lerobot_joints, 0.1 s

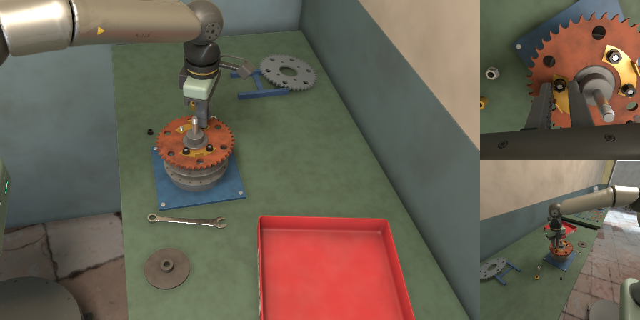R joints 24 35 45 83 -25 72 49, 600 55 131, 0 0 -100, -43 -90 0, 17. Torso joints 426. Camera 487 -669 777, 18 66 -73, 97 -22 4
{"j1.pos": 23.6, "j2.pos": 34.8, "j3.pos": 44.6, "j4.pos": 83.3, "j5.pos": -25.1, "j6.pos": 71.9, "j7.pos": 48.8, "grip.pos": 15, "t1.pos": 425.7}

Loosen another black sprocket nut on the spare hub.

{"j1.pos": 19.7, "j2.pos": 32.9, "j3.pos": 38.1, "j4.pos": 83.2, "j5.pos": -21.0, "j6.pos": 70.9, "j7.pos": 73.0, "grip.pos": 15, "t1.pos": 425.3}
